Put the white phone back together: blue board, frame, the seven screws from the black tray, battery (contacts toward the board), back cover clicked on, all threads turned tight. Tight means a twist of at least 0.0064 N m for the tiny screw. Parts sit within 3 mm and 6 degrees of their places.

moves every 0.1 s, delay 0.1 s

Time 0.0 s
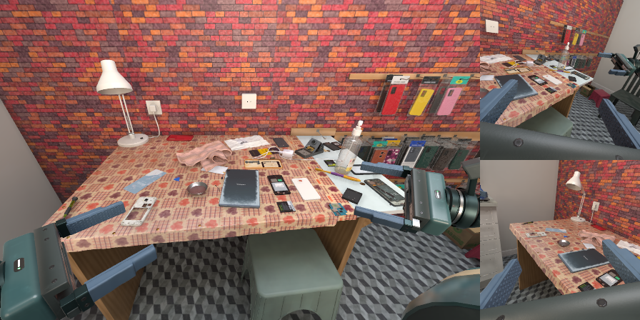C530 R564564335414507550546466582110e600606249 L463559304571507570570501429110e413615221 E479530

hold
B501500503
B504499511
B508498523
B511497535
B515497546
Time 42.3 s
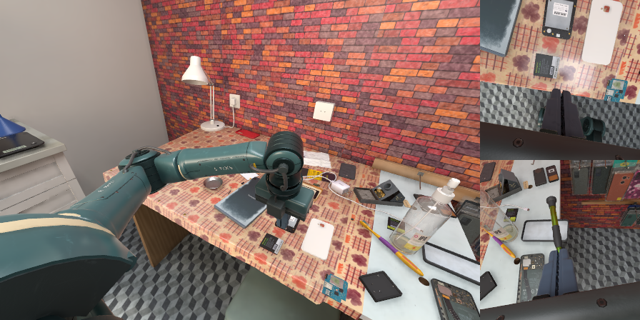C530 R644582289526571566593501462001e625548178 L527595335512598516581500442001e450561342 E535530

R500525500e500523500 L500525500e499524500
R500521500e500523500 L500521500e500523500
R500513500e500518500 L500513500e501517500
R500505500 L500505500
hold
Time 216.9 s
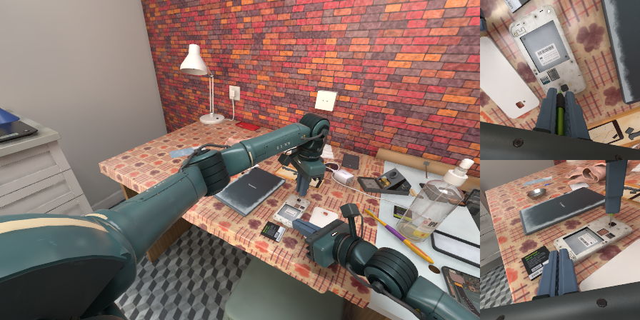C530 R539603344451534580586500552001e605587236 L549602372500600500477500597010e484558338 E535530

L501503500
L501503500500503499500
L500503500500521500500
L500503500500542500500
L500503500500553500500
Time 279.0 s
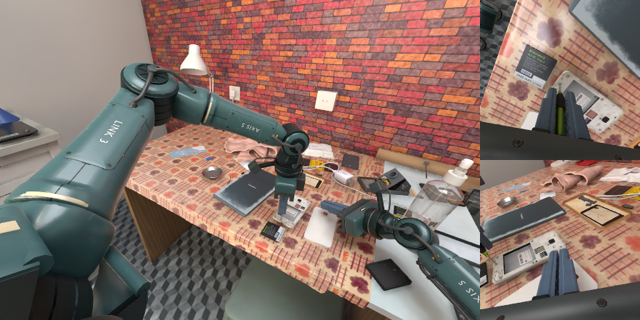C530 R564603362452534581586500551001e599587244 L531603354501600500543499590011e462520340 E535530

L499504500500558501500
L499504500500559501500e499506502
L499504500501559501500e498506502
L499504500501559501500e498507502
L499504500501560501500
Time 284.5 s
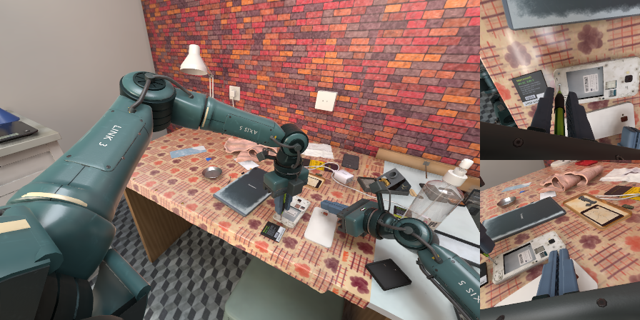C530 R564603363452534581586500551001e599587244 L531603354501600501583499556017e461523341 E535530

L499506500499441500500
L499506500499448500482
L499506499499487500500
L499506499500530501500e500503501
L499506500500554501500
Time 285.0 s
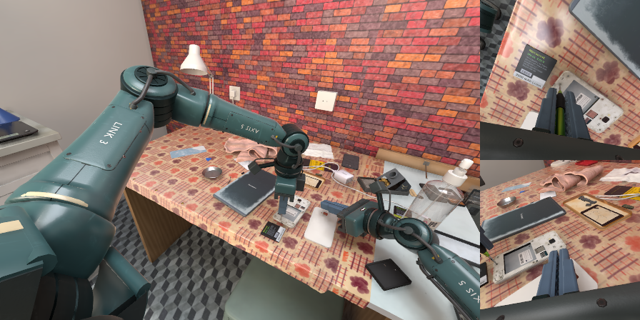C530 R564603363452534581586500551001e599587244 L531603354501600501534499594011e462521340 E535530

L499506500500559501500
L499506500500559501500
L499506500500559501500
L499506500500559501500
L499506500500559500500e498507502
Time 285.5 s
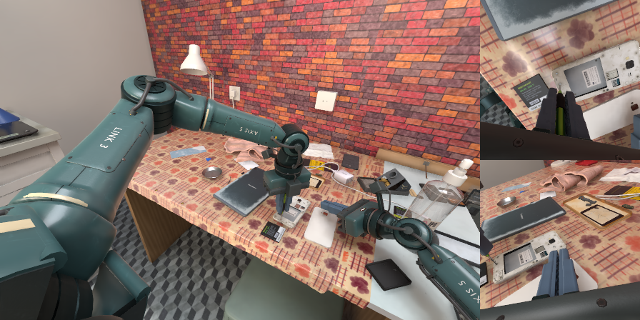C530 R564603363452534581586500551001e599587244 L531603354500600500600500508010e461525341 E535530

L499506500500559500500e498504501
L499506500501559500500e498507502
L499506500501559501500e498509502
L499506500500558501500e498509502
L499506500500559501500e499509502
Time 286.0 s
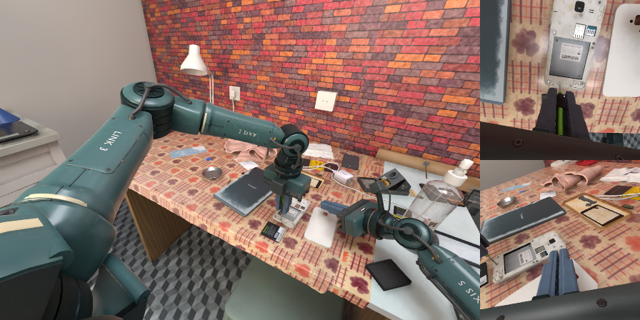C530 R564603363452534581586500551001e599587244 L531603354500600501565500424010e460527342 E535530

L499506500500560500500e499508502
L499506500500559500500e498506501
L499506500500559501500
L499506499501559501500
L499506499500559501500
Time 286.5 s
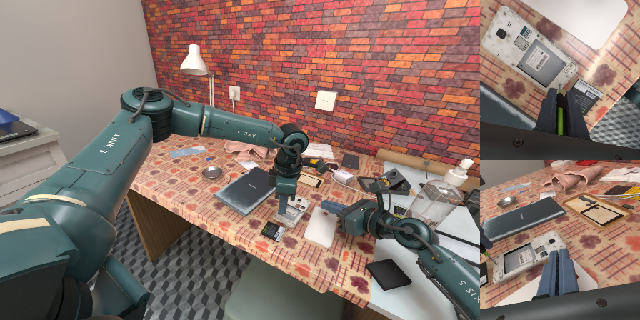C530 R564603363452534581586500551001e599587244 L531603354500600500467501406010e459529342 E535530

L499506499500559501500
L499506500500560501500e499505501
L499506500500559501500e500505501
L499506500500559501500e500505501
L499506499500559501500e499506501
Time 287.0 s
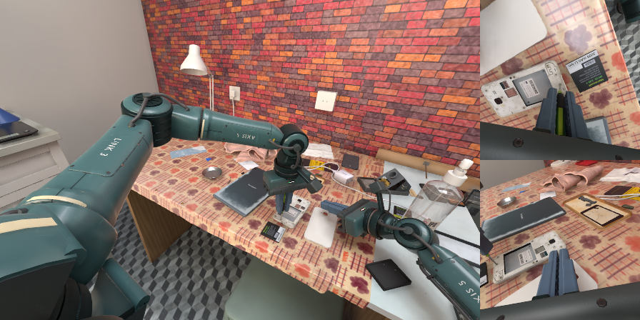C530 R564603363452534581586500551001e599587244 L531603354501600501402501481010e458532343 E535530

L499506499500560501500e500506501
L499506499500559501500e500507501
L499506500500559501500e501506501
L499506500500559501500e501506501
L498506500500556501500e499503500
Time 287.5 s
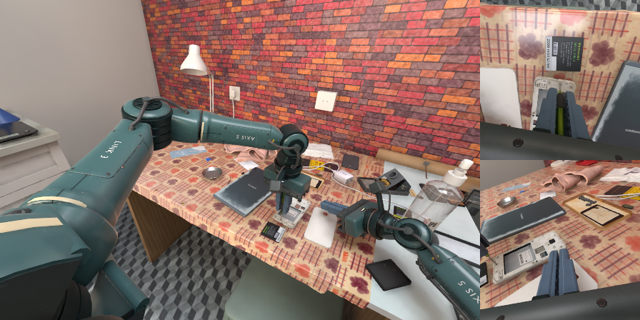C530 R564603363452534581586500551001e599587244 L531603354501600500443500582010e458534343 E535530

L498506500500536501500e499502500
L499506500500515501500e499502500
Le502504501
hold
hold
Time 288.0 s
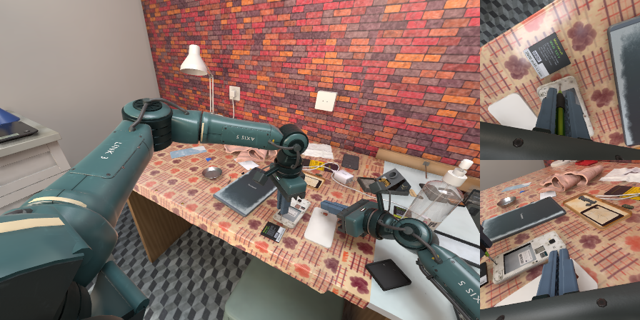C530 R564603363452534581586500551001e599587244 L531603354501600500472500596010e458535343 E535530

R492503513
R485504525
R482505528500499500500
R487505523
R492506514
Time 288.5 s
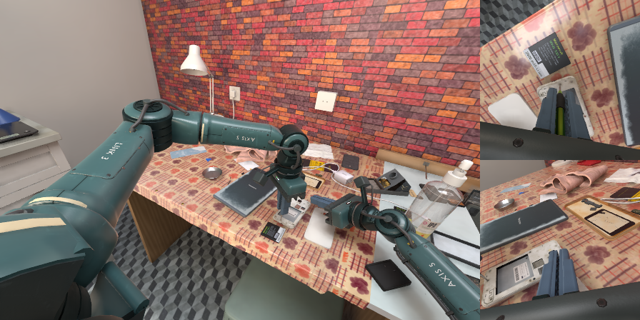C530 R558605372451534580585500552001e590585253 L531603354501600500472500596010e458535343 E535530

R496506507
R500507502
R500506501
R500505500
hold
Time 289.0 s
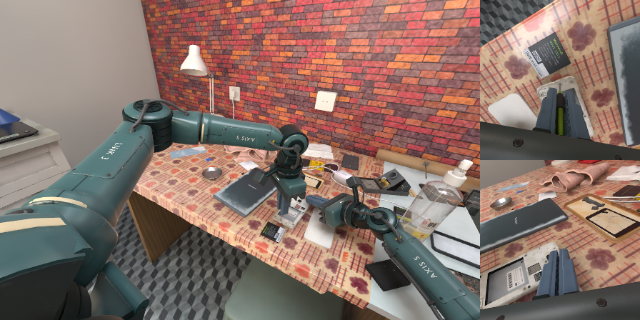C530 R557608374451534580585500552001e587586255 L531603354501600500472500596010e458535343 E535530

hold
hold
R500503501
R500505501
hold
R500502501
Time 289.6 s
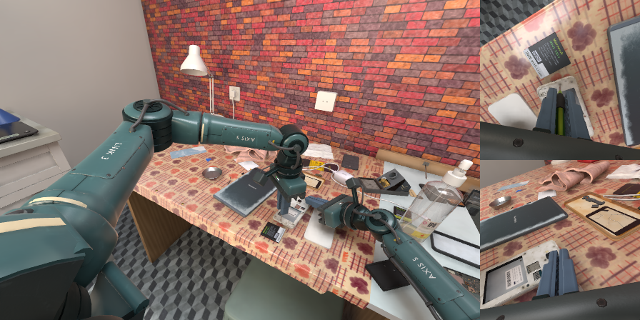C530 R557609374451534580585500552001e587586255 L531603354501600500472500596010e458535343 E535530

R500501502
R499501502
R500502501
hold
hold
hold
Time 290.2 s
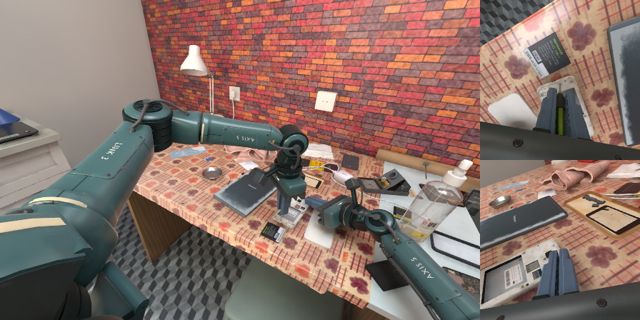C530 R557609374451534580585500552001e586586255 L531603354501600501472500596010e458535343 E535530

R500502500500500500511
hold
hold
hold
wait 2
R505495494 L498500499
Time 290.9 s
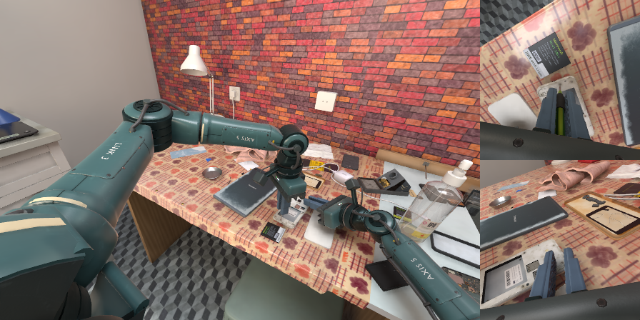C530 R557609374451534580585500552012e586587255 L531603354501600501472500596010e458535343 E535530

R510489485499500499506 L498494499
R517485474498500498500 L500491500
R519487466498498496500 L501490501500497500500
R518493469496496491500 L503494502500479500500
R514497476494493487500 L506497504500459500500
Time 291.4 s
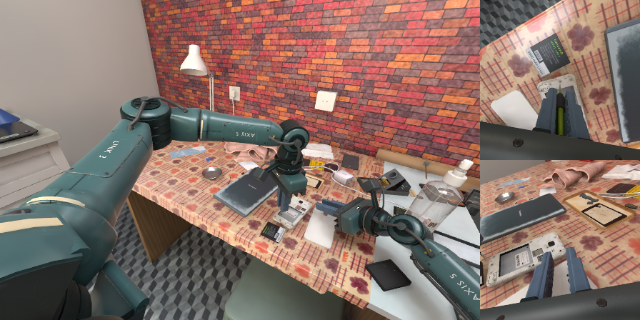C530 R564604361452540578584496554018e601584244 L531600354500600500461500592010e458533343 E535530

R512499479493491484500 L507499505499448500500e509496499
R512500479492491484500 L508500506499445499500e509496499
R512500479492490485500 L508500506500444499500e510496499
R512500479492489485500 L508500506500444499500e510496499
R512501479492489486500 L508500506500444500500e511497499
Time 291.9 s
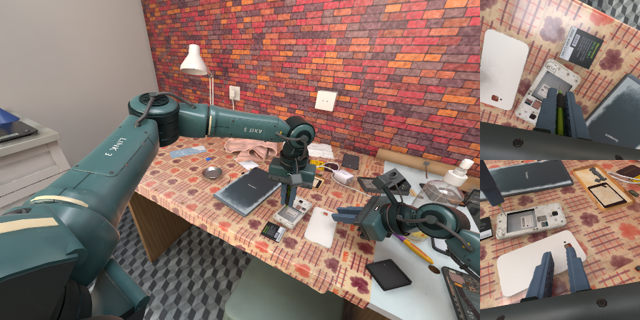C530 R571603350454563563570482569018e609574242 L535599357500600500402500520010e463531342 E535530

R512500479492489486500 L508500505499444500500e511498499
R512499479492488487500 L508501505499444499500e510498499
R512500479492488487500 L508500506500443499500e509496498
R512499479492488487500 L508500506500443499500e510496498
R512499478491487488500 L508500505500444500500
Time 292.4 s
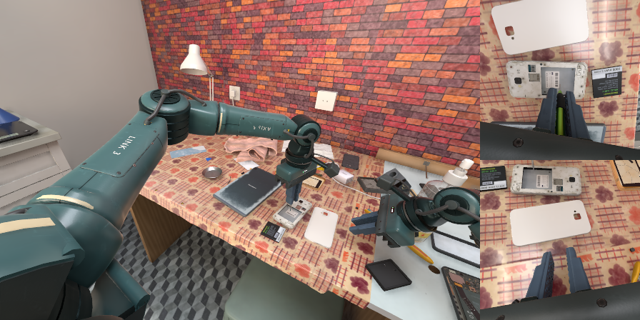C530 R577603339461581544549478584018e613566241 L539599360500600500432500427010e468529342 E535530

R513499478491487489500 L507500506499444500500
R513499478491486489500 L508499506499443499500
R513499478490486489500 L508500505500443499500
R513498479490486490500 L508500506500443500500
R512499479490486491500 L508500506500444500500e513494496
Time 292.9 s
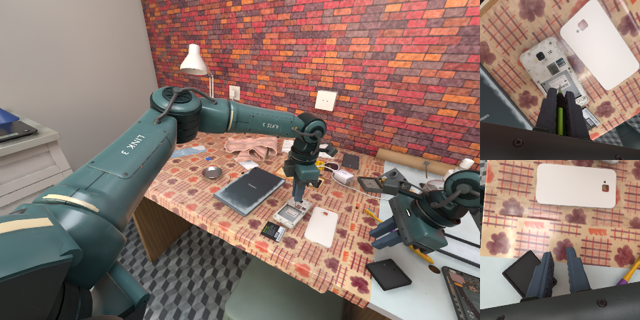C530 R583602327470593520523487596018e614559243 L544599363500600500526500403010e474529340 E535530

R512500479490486492500 L508500506499444499500
R511503481490486492500 L508500506500444499500
R510508484491487494500 L507501506499443500500
R506515489494492496500 L508500505499444500500
R504519493 L508500505500444500500
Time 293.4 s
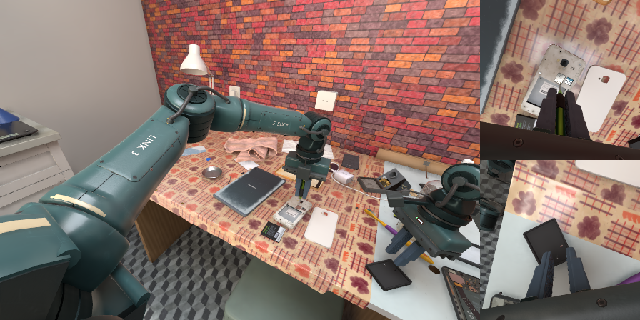C530 R588604319479598500501500600018e613555245 L547600366500600500592500462010e478527339 E535530

R502514496 L508500505500443500500
L508500506500443499500e513497495
L507500506499443499500e513496494
L508499506499444499500e513498494
L508499506499444500500e512505496
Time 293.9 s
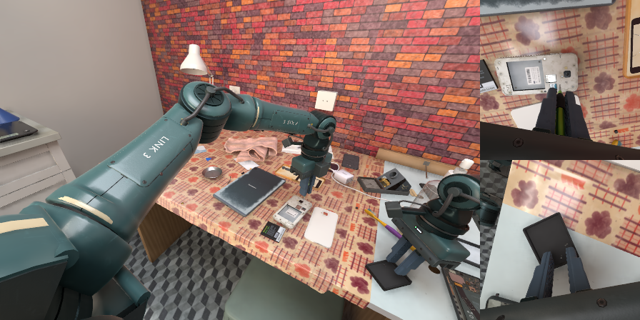C530 R589609318480598499500501600018e614557244 L551600368500600500581500558010e485526336 E535530

L508500505500443500500e510507497
L508501505500444500500
L508501505500445499500
L507502505499453499500
L505503504499465499500
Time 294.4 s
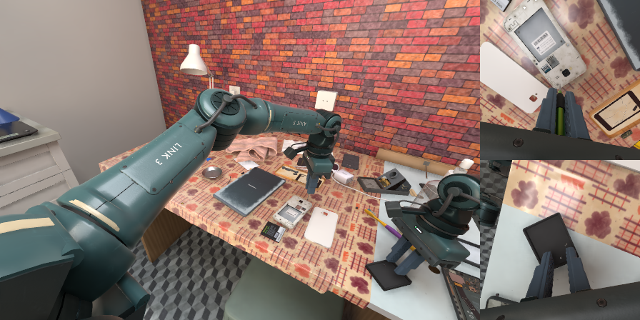C530 R589609318480598499500501600018e614557244 L556600372500600500488500599010e492529334 E535530

L502503502500481500500
hold
L500500500500499500500
hold
hold
